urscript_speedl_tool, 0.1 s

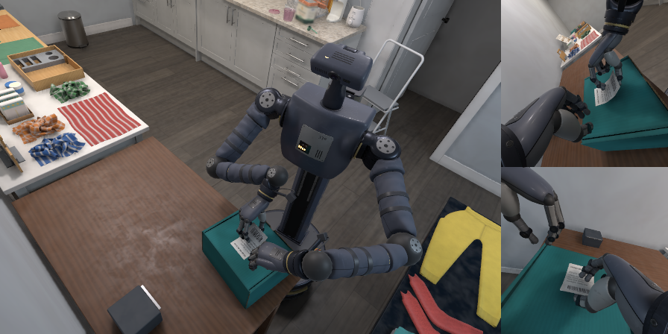R 106 890 552, 10 93 -35, -87 -9 -48, 32, tips 15 23 125, 24 70 125, 7 70 125, -10 40 66, -21 39 60. L 134 843 429, -13 99 9, 82 16 -56, 14, tips 15 -32 124, 21 -61 125, 4 -62 126, -13 -62 122, -27 -64 109. Base. Camera 1057, 8 71 70, 99 -11 0

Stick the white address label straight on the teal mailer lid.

speedl(in_tool([0.000, 0.000, 0.000, 0.00, 0.00, 0.00]), a=5) # right
rq_move(170) # right
set_thumb([0.000, 0.000, 0.000]) # right
set_index([0.000, 0.000, 0.000]) # right
set_middle([0.000, 0.000, 0.000]) # right
set_ring([0.000, 0.000, 0.000]) # right
set_little([0.000, 0.000, 0.000]) # right
speedl(in_tool([0.004, -0.113, 0.069, -0.14, 0.02, 0.33]), a=5) # left
rq_move(217) # left
set_thumb([0.000, 0.000, 0.000]) # left
set_index([0.000, 0.000, 0.000]) # left
set_middle([0.000, 0.000, 0.000]) # left
set_ring([0.000, 0.000, 0.000]) # left
set_little([0.000, 0.000, 0.000]) # left
set_base([0.000, 0.000, 0.00])
